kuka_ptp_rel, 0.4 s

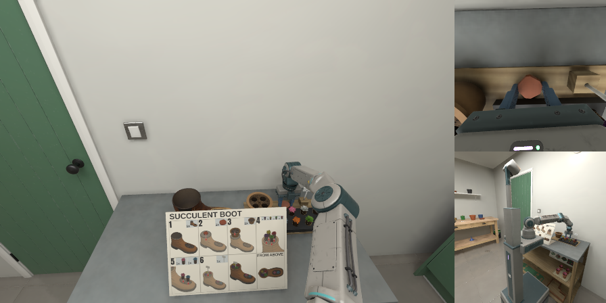R joints 31 80 42 49 132 -64 -1, 722 -184 23, -1 0 -100, 8 -100 0, 49. Torso joints 591. Base. Camera 13 146 822, 83 -4 -55, -5 -100 0

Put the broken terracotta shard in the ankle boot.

PTP_REL {A1 0.76, A2 -7.31, A3 1.87, A4 6.08, A5 1.22, A6 -2.82, A7 3.22}
GRIP(40.6)
